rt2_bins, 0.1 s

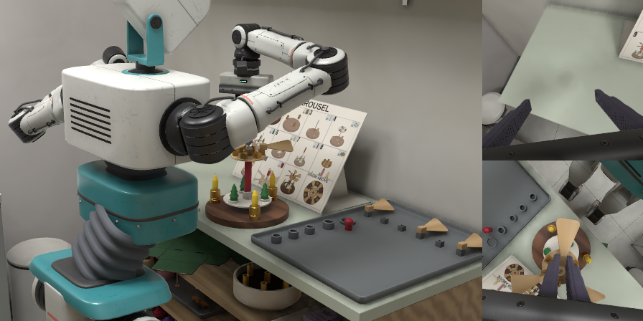R 379 22 215, 0 0 -100, -53 85 0, 12. L 371 474 159, 47 17 -87, 34 -94 0, 128. Base. Camera -683 -1168 618, 64 72 -28, 75 -66 2

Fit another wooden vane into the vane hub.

0 127 129 125 127 127 125 254 128 128 128 128 128 128 0 128 128 128
